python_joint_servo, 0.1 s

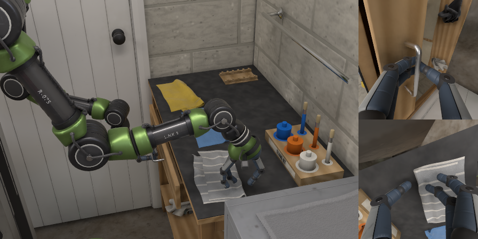R joints 0 15 85 -11 -63 -164, 628 -239 850, -1 0 -100, -97 25 1, 40, tips 0 -23 145, 12 46 146, -12 22 147. L joints -21 -18 96 -2 -73 22, 419 131 716, 71 0 -71, -71 1 -71, 0, tips 0 3 143, 12 -3 145, -12 -3 145. Torso joints 658. Base. Camera 277 -1118 1649, 17 83 -53, 97 -22 -5
right.servo_j([0.000, 0.268, 1.492, -0.183, -1.093, -2.865])
right.gripper.move(0.040)
right.move_thumb(0.000, -0.023, 0.145)
right.move_index(0.012, 0.046, 0.146)
right.move_middle(-0.012, 0.022, 0.147)
left.servo_j([-0.374, -0.321, 1.682, -0.036, -1.275, 0.376])
left.gripper.move(0.000)
left.move_thumb(0.000, 0.003, 0.143)
left.move_index(0.012, -0.003, 0.145)
left.move_middle(-0.012, -0.003, 0.145)
torso.move(0.658)
base.move(0.000, 0.000, 0.000)

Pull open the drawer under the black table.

right.servo_j([0.000, 0.266, 1.495, -0.183, -1.093, -2.865])
left.servo_j([-0.404, -0.369, 1.727, -0.036, -1.279, 0.406])
left.move_thumb(0.000, -0.019, 0.129)
left.move_index(0.012, 0.015, 0.135)
left.move_middle(-0.012, 0.012, 0.136)
